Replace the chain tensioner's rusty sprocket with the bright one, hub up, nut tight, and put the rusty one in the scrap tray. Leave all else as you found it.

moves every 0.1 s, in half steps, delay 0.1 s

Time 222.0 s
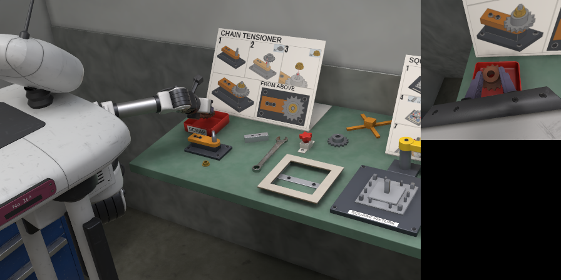C531 R465742699527559576594500467035e369698613

R500534496
R501522497
R499510498
hold
hold
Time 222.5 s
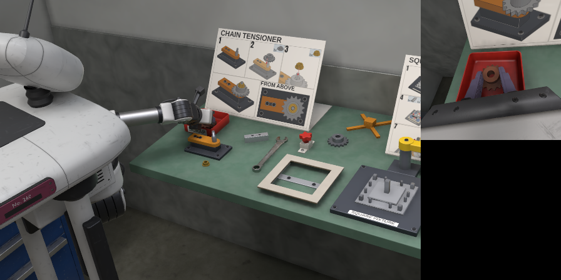C531 R465750699527559576594500467035e369704614

hold
hold
R500500500
R500502500
R500504500
R500506500
R500500500
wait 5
R500500500500500500519
hold
hold
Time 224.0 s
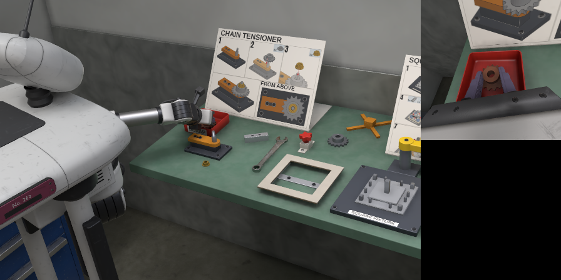C531 R465750699527559577594500467035e369704614

hold
hold
hold
R500490500
R500464500
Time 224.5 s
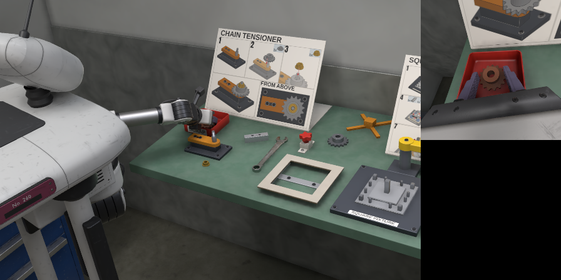C531 R465750699527559577594500467054e369704614

R507438496
R525416488
R552418475e533448508
R584448457500502500500e555462517
R607480445e574480524
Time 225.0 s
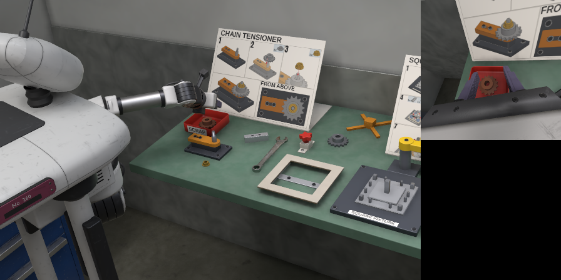C531 R473732695527559577594500467054e372695614

R614496442500502500500
R614498442500504500500
R614498442
R614500442502502499500
R614500442502502499500e604496507
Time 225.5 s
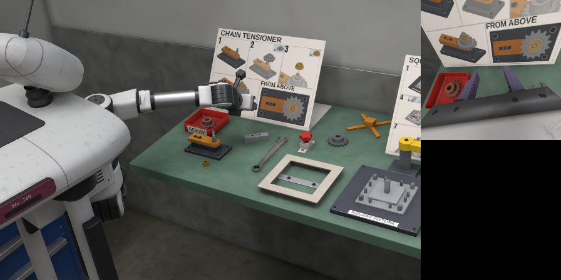C531 R504731679529559576593500464054e395692620

R614500442500504500500
R614498442
R613498440502502499500
R613498440502504499500
R614498442
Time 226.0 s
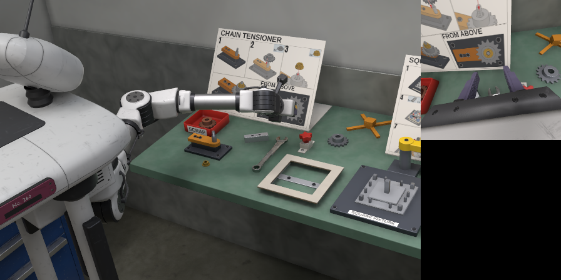C531 R537731662531558575592500462054e429693619

R614498442
R612504443502502499500
R605514446502504499500
R585526456
R548540474
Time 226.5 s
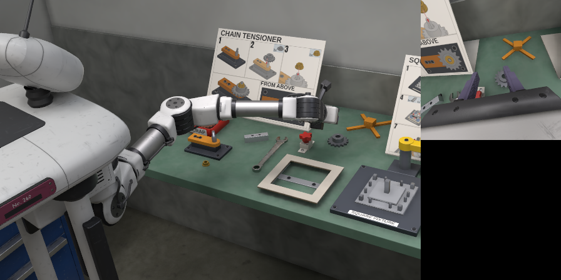C531 R565734647532558575592501460054e456697607

R518540491499502498500
R503522501
hold
R500500500
hold
hold
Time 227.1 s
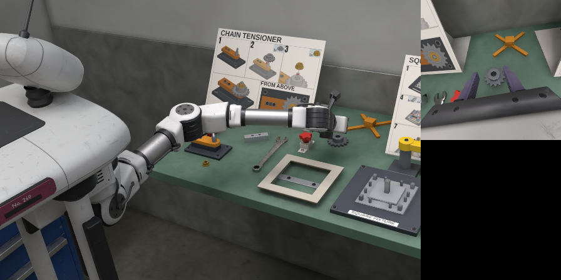C531 R568740646533558574591500459054e458700606

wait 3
R504520509
R511540517
R512550521
R511546519
R507534514
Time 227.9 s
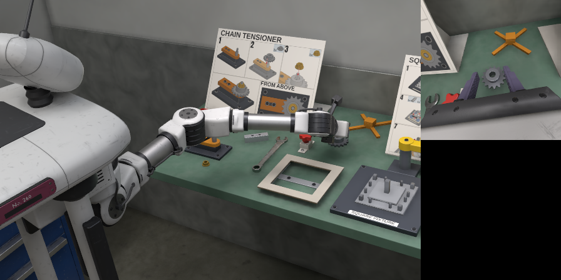C531 R569747649533558574591500460054e460704605

R504524509
R501512506
hold
hold
R499500498500500500460
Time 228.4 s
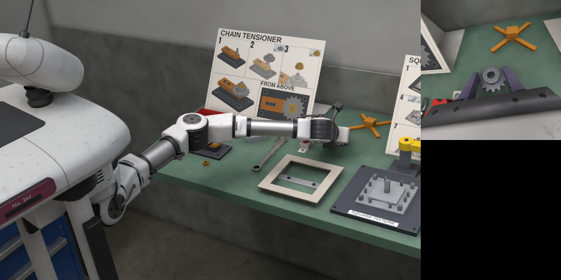C531 R570752651533558574591500460054e461707604

R500500500500500500460
R500500500500500500460
R500500500500500500460
R500500500500500500464
hold
R500496500e500492500
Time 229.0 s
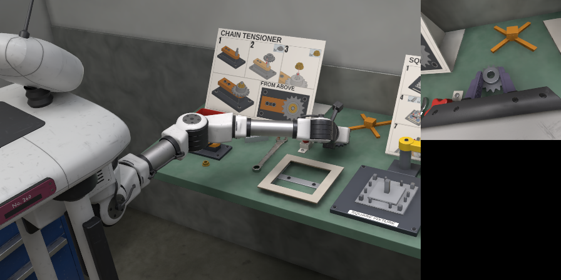C531 R570752651533558575591500460035e461707604

R500476500
R500446500
R493414499
R479396499
R450402502
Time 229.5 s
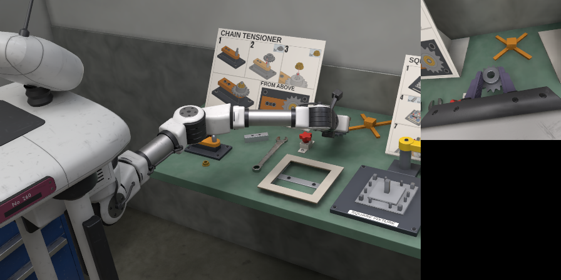C531 R569739651533558574591500459035e460702605

R417424503502502499500
R389458505
R376484505501502502500e380472545
R371500505499502503500e375478536
R368502504498502501500
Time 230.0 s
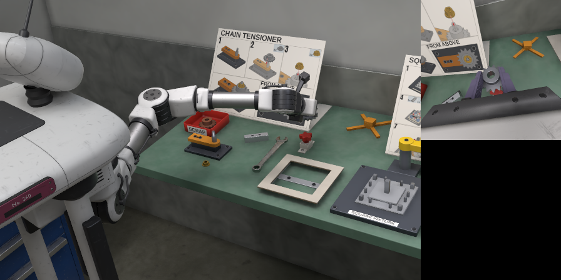C531 R544725652535557574591500458035e437690616

R368502504498502501500
R370502503498502501500
R371504505498502501500
R371502505500502500500
R371502505500502500500e366496476
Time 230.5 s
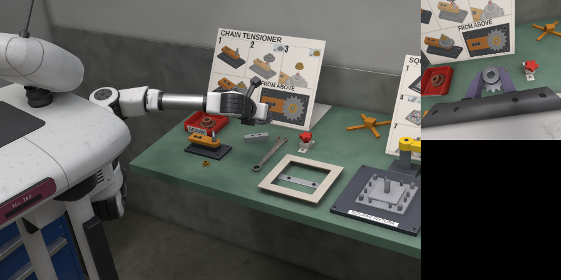C531 R509725653537558573589500455035e401688620

R371502505500502500500e367496465
R375502503500504500500
R385504503
R419514502
R452524501498500501500
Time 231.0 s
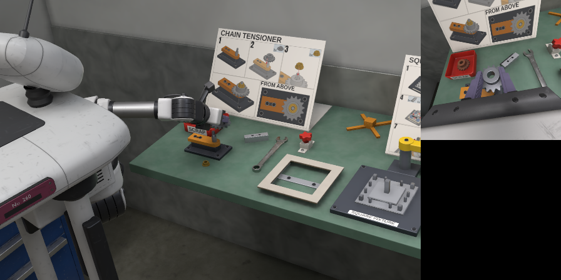C531 R477726654539557572588500453035e367689610

R479520502
hold
hold
hold
R500502500
R500506500
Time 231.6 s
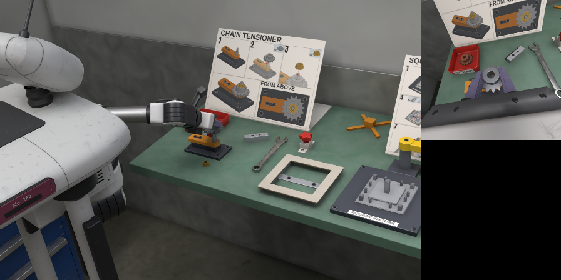C531 R473729654538558572588500453035e360691607

R500510500
R500512500
R499512498
R499510498
R500510500
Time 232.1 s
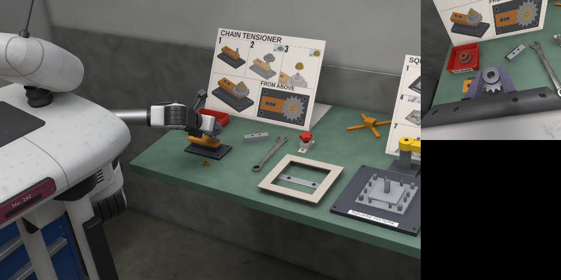C531 R473732654538558572588500453035e360693608

R500510500
R500510500
R500510500
R500510500e500500500
R499510498
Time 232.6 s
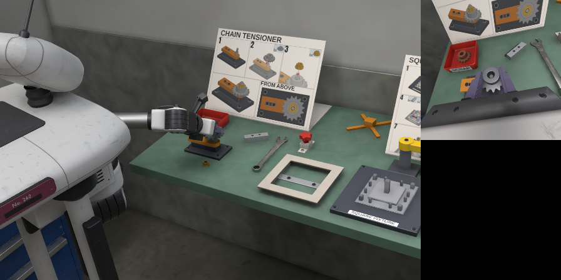C531 R473735654538558572588500453035e361695608

R499510498
R500510500
R500510500
R500510500
R500512500
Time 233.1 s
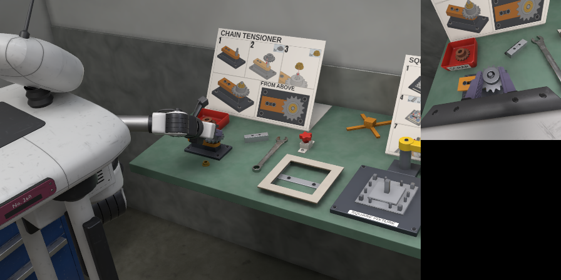C531 R473738654538558572588500453035e361696608

R500510500
R500510500
R500510500
hold
R500506500
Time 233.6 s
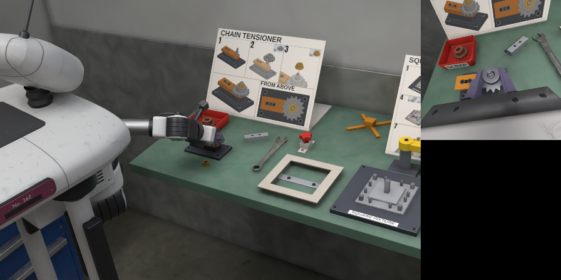C531 R473740654539557572588500453035e360699609

R500500500500500500500
hold
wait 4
R500500500498500501513
hold
hold
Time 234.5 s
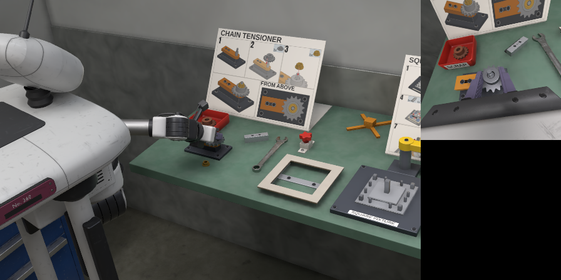C531 R473740654538558572588500453035e360699609

hold
hold
hold
R497494495
R490480480497500504500
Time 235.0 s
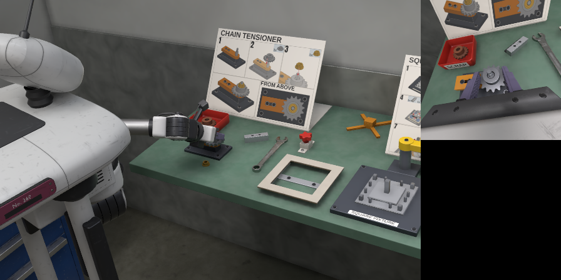C531 R473740654538558572588500453048e360698608

R482468467487500509500
R474462457470498517500
R474472455458496523500
R481490460450494525500
R487508469446492526500
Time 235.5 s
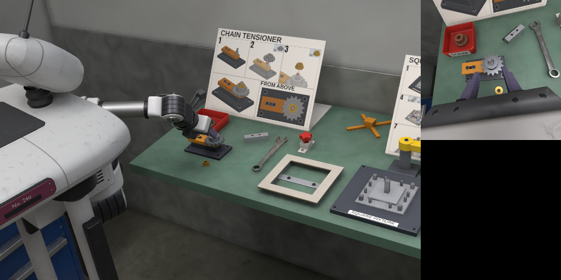C531 R467733644526581553589500455048e362684606

R489518474444490527500
R492522475445488525500
R494522478449488523500
R493518481456490519500
R495514485467494514500
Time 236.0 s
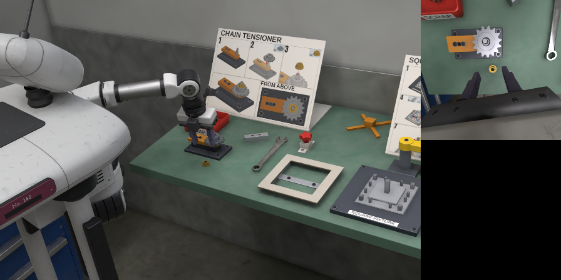C531 R465738637505599513593500463048e372683611

R497508490479496508500
R499502498491498504500
R500500500
hold
hold
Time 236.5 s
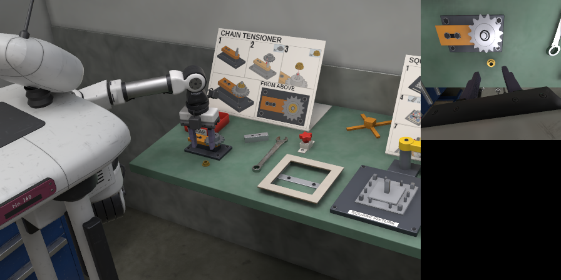C531 R465739636499600500594501465048e377684614

R500524500500500500486
R499546498
R499556498
R499550498
R500542500
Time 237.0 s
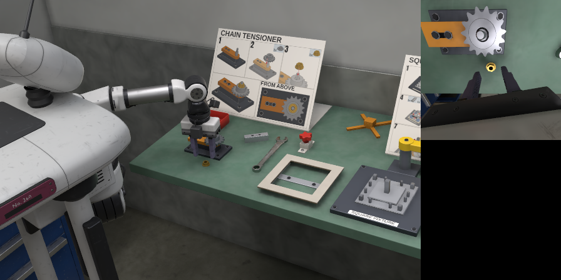C531 R465749635499600500594501465038e377687615

R500530500
R500516500
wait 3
R500500500500500500466
hold
hold
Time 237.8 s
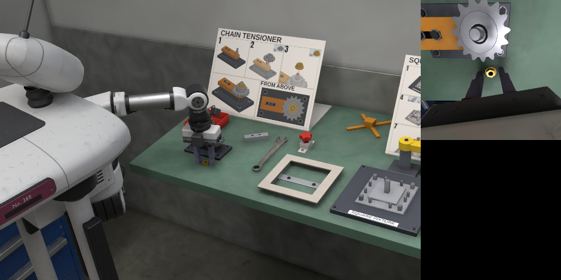C531 R465754635499600500594501465034e377691615

hold
hold
hold
R500488500500496500500
R500468500500486500500
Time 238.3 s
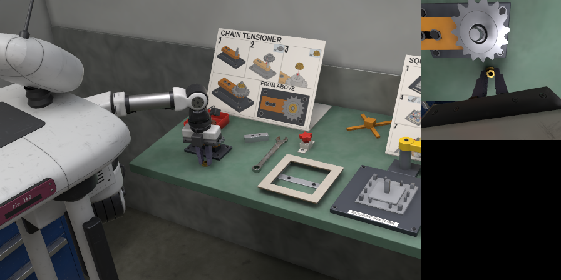C531 R465754635499600500594501465016e377690615

R500450500499464498500
R500438500500436500500
R500434500500416500500
R503432501500408500500
R504440509500408500500e510456488
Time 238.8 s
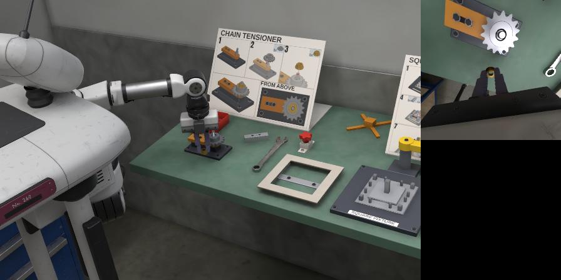C531 R465741635500600500600500508016e377682613

R509454518500412500500e514480497
R515472531500416500500e521500507
R518490542500420500500e530504512
R522500549502424499500e534498510
R524504553502428499500
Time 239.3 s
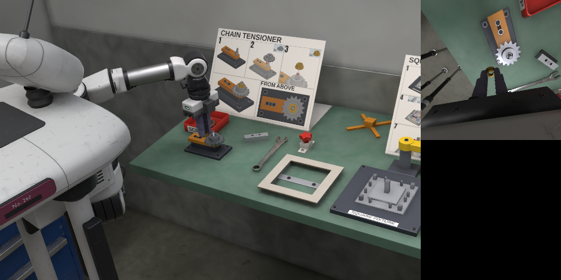C531 R467730641500600499563501578016e382676613

R523504547502438499500
R518504536502452499500
R509502522501470502500
R503500510500488500500
hold
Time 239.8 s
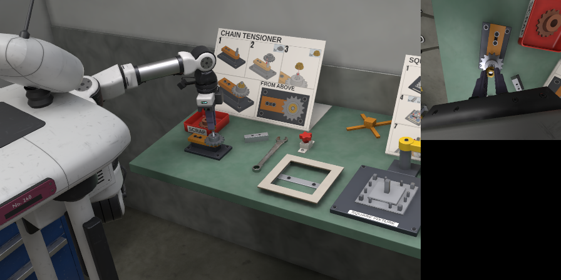C531 R472732652500600499516501599016e390675615

hold
hold
R501502497
R501508497500498500500
R502510499
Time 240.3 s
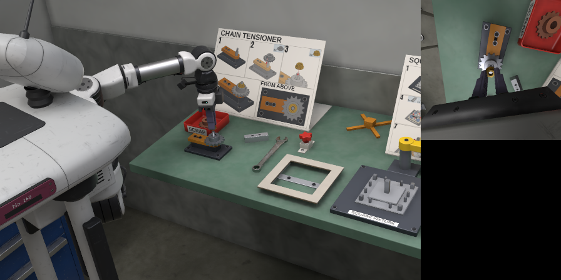C531 R473732652500600500516500599016e390675615

R500512500500498500500
R500512500
R500512500
R500510500
R500510500
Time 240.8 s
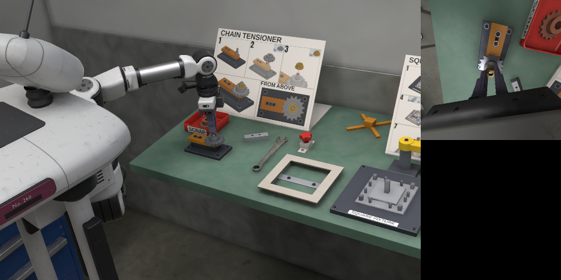C531 R473735652500600500515500599016e390677615

R500512500
R500512500
R500500500
hold
hold
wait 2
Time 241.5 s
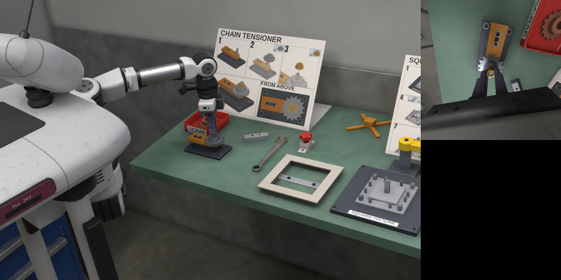C531 R473736652500600500515500599016e390677615

hold
R499500498500524500500
R499500498500550500500
R499500498501576502500
R500502500501594502500
R500502500500604500500
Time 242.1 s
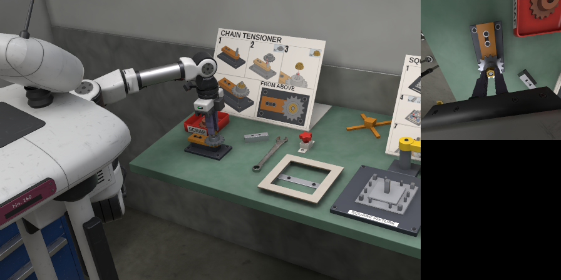C531 R473736652500600500554500584016e390679616

R500500500500606500500
R500500500501606502500
R502500499500604500500
R502500499500604500500
R502500499501604502500
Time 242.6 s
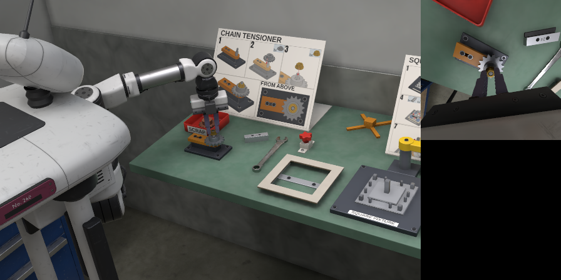C531 R472737652500600500600500493016e389685617

R502500499501606502500
R502500499498606501500
R502500499498604501500
R502500499500604500500
R502500499500606500500
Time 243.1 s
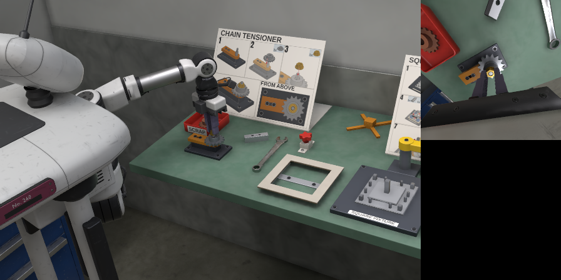C531 R472737652500600500558500419016e389688618

R502500499500606500500
R502500499500606500500
R502500499501604502500
R502500499501604502500
R502500499500606500500
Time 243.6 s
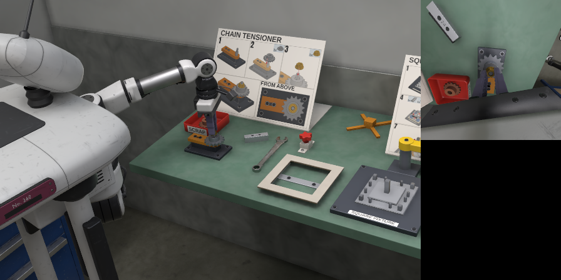C531 R472737652500600500465500406016e389691619

R502500499500606500500e502520504
R502500499501604502500
R501500497499604503500
R501500497498606501500
R501500497498606501500
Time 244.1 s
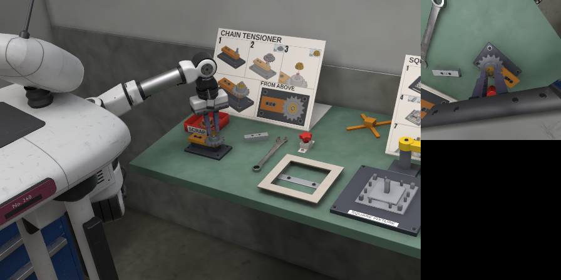C531 R472737652500600500403500476016e390695620

R501500497499606503500e498482496
R501500497499604503500
R501500497499598503500
R501500497500562500500
R501500497500522500500
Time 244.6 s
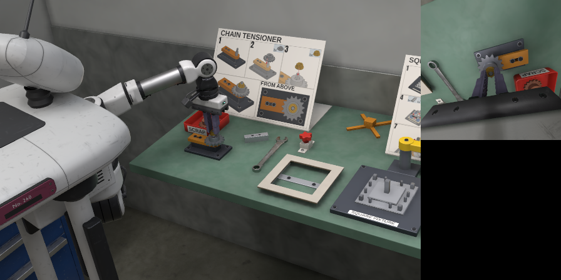C531 R472737652500600500422500563016e390694619

hold
hold
R500500500500500500500
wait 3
R500500500500500500510
R500500500500500500509
hold
hold
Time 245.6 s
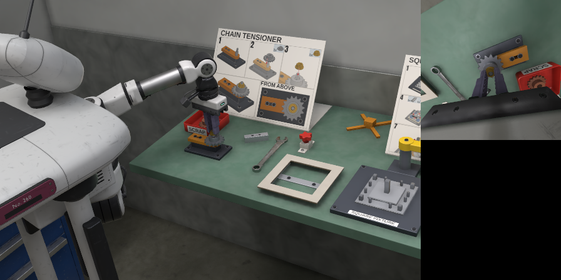C531 R472737652500600500425500566026e390694619

hold
hold
R500500500500482500500
R499500498500442500500
R501500497500408500500
R500500500500394500500
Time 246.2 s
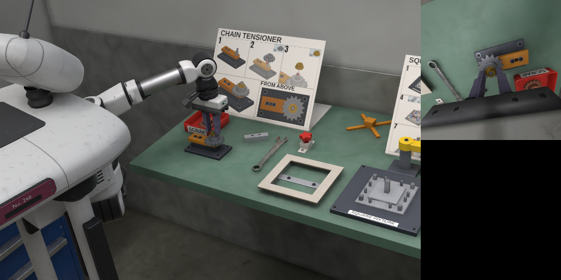C531 R472737652500600500409500543025e389693619

R500500500500392500500
R500500500499392498500
R500500500499392498500
R500500500500392500500
R500500500500392500500
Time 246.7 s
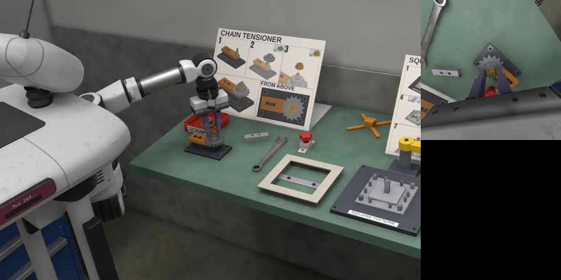C531 R472737652500600500411500455025e389690619

R500500500501392497500
R500500500501390497500
R499500498500390500500
R500500500500392500500
R500500500500392500500
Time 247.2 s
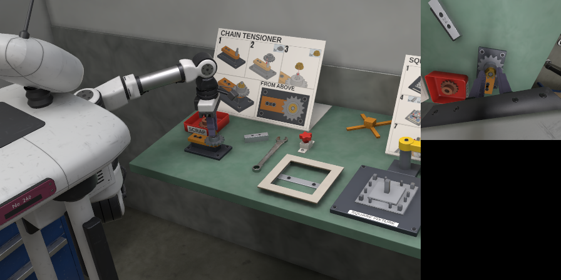C531 R472737652500600500491500400025e389686618

R500500500499392498500
R500500500501392497500e498488496
R498500501500392500500
R500500500500392500500
R500500500500392500500
